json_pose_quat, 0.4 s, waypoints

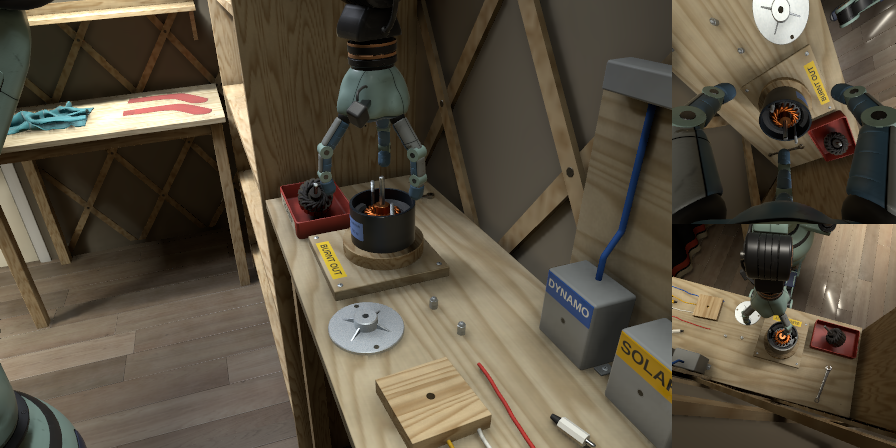R 493 99 168, 1 1 -100, -49 87 1, 116, tips 0 -67 147, 57 33 147, -57 33 147. Base. Camera 286 -496 442, 21 85 -48, 96 -27 -6
{"arm": {"position": [0.493, 0.099, 0.168], "rotation": [0.005, -0.253, 0.967, 0.005], "gripper": 0.116, "thumb": [0.000, -0.067, 0.147], "index": [0.057, 0.033, 0.147], "middle": [-0.057, 0.033, 0.147]}, "base": [0.000, 0.000, 0.000]}

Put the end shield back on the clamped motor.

{"arm": {"position": [0.450, 0.020, 0.139], "rotation": [0.003, -0.253, 0.967, 0.004], "gripper": 0.088, "thumb": [0.000, -0.056, 0.147], "index": [0.040, 0.023, 0.147], "middle": [-0.042, 0.025, 0.147]}}
